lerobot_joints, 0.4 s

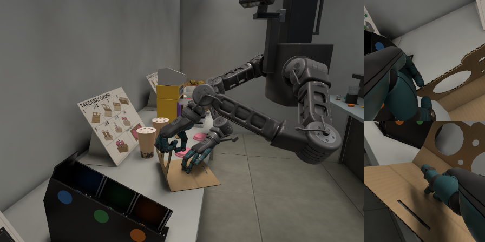R joints 69 -9 -108 79 -166 52 -89, 447 283 757, 19 24 -95, 79 53 30, 0, tips 55 102 78, 21 104 125, 1 103 120, -13 103 121. L joints 17 56 -7 110 39 -81 36, 551 431 899, 2 1 -100, -96 -27 -2, 10, tips 17 -27 107, 18 -61 106, 6 -45 75, -10 -40 66. Torso joints 271. Camera 515 1173 1246, 0 -96 -30, -100 0 0
{"right_j1.pos": 69.3, "right_j2.pos": -9.4, "right_j3.pos": -108.3, "right_j4.pos": 79.2, "right_j5.pos": -166.4, "right_j6.pos": 52.3, "right_j7.pos": -88.7, "right_grip.pos": 0, "right_thumb_x.pos": 54.6, "right_thumb_y.pos": 101.8, "right_thumb_z.pos": 78.4, "right_index_x.pos": 21.0, "right_index_y.pos": 104.3, "right_index_z.pos": 124.5, "right_middle_x.pos": 0.6, "right_middle_y.pos": 102.6, "right_middle_z.pos": 120.4, "right_ring_x.pos": -12.8, "right_ring_y.pos": 103.2, "right_ring_z.pos": 120.9, "left_j1.pos": 16.6, "left_j2.pos": 55.7, "left_j3.pos": -6.9, "left_j4.pos": 110.4, "left_j5.pos": 39.2, "left_j6.pos": -80.6, "left_j7.pos": 35.6, "left_grip.pos": 11, "left_thumb_x.pos": 17.4, "left_thumb_y.pos": -27.5, "left_thumb_z.pos": 106.8, "left_index_x.pos": 18.2, "left_index_y.pos": -61.2, "left_index_z.pos": 105.9, "left_middle_x.pos": 5.9, "left_middle_y.pos": -44.7, "left_middle_z.pos": 75.2, "left_ring_x.pos": -10.0, "left_ring_y.pos": -40.1, "left_ring_z.pos": 66.2, "t1.pos": 271.4}

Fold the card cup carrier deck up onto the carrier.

{"right_j1.pos": 68.8, "right_j2.pos": -9.2, "right_j3.pos": -108.6, "right_j4.pos": 78.6, "right_j5.pos": -164.0, "right_j6.pos": 51.9, "right_j7.pos": -89.8, "right_grip.pos": 0, "right_thumb_x.pos": 54.7, "right_thumb_y.pos": 101.9, "right_thumb_z.pos": 78.4, "right_index_x.pos": 21.0, "right_index_y.pos": 96.0, "right_index_z.pos": 126.8, "right_middle_x.pos": -0.3, "right_middle_y.pos": 88.5, "right_middle_z.pos": 122.3, "right_ring_x.pos": -11.6, "right_ring_y.pos": 102.4, "right_ring_z.pos": 123.3, "left_j1.pos": 14.4, "left_j2.pos": 56.2, "left_j3.pos": -5.7, "left_j4.pos": 111.6, "left_j5.pos": 38.7, "left_j6.pos": -78.6, "left_j7.pos": 35.7, "left_grip.pos": 5, "left_thumb_x.pos": 17.5, "left_thumb_y.pos": -35.0, "left_thumb_z.pos": 106.5, "left_index_x.pos": 17.4, "left_index_y.pos": -63.6, "left_index_z.pos": 107.4, "left_middle_x.pos": 5.7, "left_middle_y.pos": -44.1, "left_middle_z.pos": 74.1, "left_ring_x.pos": -10.1, "left_ring_y.pos": -40.2, "left_ring_z.pos": 65.8, "t1.pos": 270.7}
